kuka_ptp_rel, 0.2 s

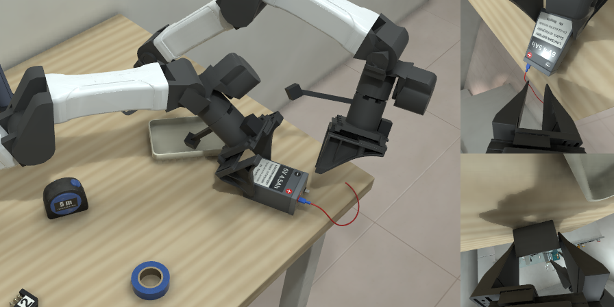R joints 63 70 26 44 120 35, 404 246 29, 70 28 -66, -32 94 6, 75. L joints -15 45 59 75 58 15, 492 312 78, 15 -51 -84, -45 73 -52, 31. Camera 874 -411 921, -44 54 -72, 73 68 6

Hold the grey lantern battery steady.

R: PTP_REL {A1 0.00, A2 0.00, A3 -0.04, A4 0.00, A5 0.06, A6 -0.02}
